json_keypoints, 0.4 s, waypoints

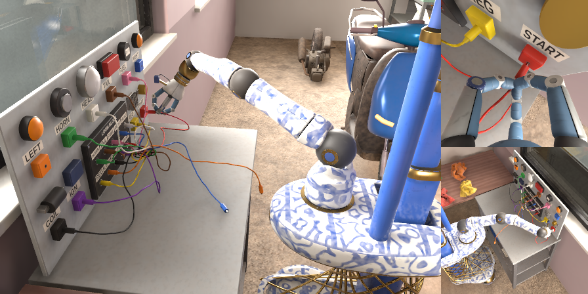R 683 -340 88, 57 28 -77, 18 -96 -21, 0, tips 0 -7 133, 8 2 130, -3 6 134. Base. Camera 264 972 742, 11 -85 -51, -99 -13 1
{"arm": {"points": [615.0, -373.5, 180.6, 681.6, -330.5, 90.0, 685.2, -349.7, 85.7], "thumb": [0.0, -7.3, 133.3], "index": [8.1, 2.0, 129.8], "middle": [-3.3, 6.4, 134.3]}, "base": [0.0, 0.0, 0.000]}

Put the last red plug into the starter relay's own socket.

{"arm": {"points": [619.5, -368.2, 175.6, 692.8, -323.8, 90.5, 697.3, -349.2, 85.2], "thumb": [0.0, 8.2, 120.8], "index": [-7.0, -3.5, 117.7], "middle": [17.1, -10.1, 112.8]}, "base": [0.3, 0.0, -0.001]}
